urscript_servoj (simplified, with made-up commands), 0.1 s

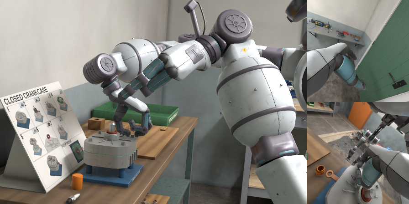R joints 121 14 -100 76 124 -106 -128, 672 31 983, 0 0 -100, -98 -21 0, 2, tips 24 42 133, 27 74 135, 9 54 92. L joints 36 56 33 139 25 -115 108, 532 589 1232, 79 5 -61, 9 -100 4, 68, tips 21 2 153, 21 -118 155, 9 -54 93. Torso joints 440. Base. Camera 272 1553 1380, 21 -96 -17, -97 -23 7
right: servoj([2.1076, 0.2431, -1.7509, 1.3345, 2.1725, -1.8447, -2.2394])
right: rq_move(251)
right: set_thumb([0.024, 0.042, 0.133])
right: set_index([0.027, 0.074, 0.135])
right: set_middle([0.009, 0.054, 0.092])
left: servoj([0.6365, 0.9775, 0.5807, 2.4198, 0.4388, -2.0096, 1.8929])
left: rq_move(109)
left: set_thumb([0.021, 0.002, 0.153])
left: set_index([0.021, -0.118, 0.155])
left: set_middle([0.009, -0.054, 0.093])
set_torso([0.440])
set_base([0.000, 0.000, 0.0000])

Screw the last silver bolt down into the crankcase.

right: servoj([2.1088, 0.2417, -1.7526, 1.3344, 2.1717, -1.8446, -2.2346])
right: rq_move(254)
right: set_thumb([0.024, 0.044, 0.133])
right: set_index([0.028, 0.070, 0.135])
right: set_middle([0.009, 0.054, 0.093])
left: servoj([0.6358, 0.9768, 0.5818, 2.4197, 0.4389, -2.0090, 1.8922])
left: rq_move(110)
left: set_index([0.021, -0.118, 0.154])
